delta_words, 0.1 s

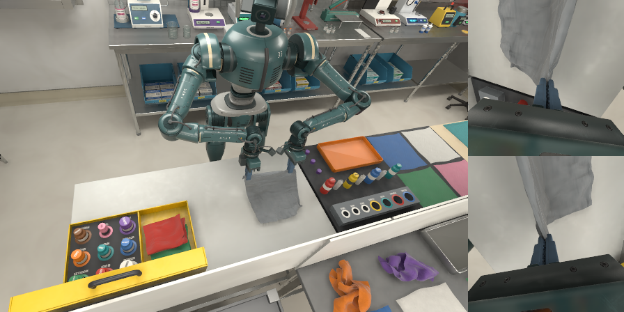R 168 851 582, 6 97 -23, 26 -24 -94, 2. L 361 851 634, 8 97 -23, -25 24 94, 3. Base. Camera 961, 10 77 63, 99 -13 0

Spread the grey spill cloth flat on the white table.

R left 8 down 24 away 24 tipaway 1 tipleft 1 close 1 L left 6 down 25 away 25 tipaway 2 close 3 B500500500
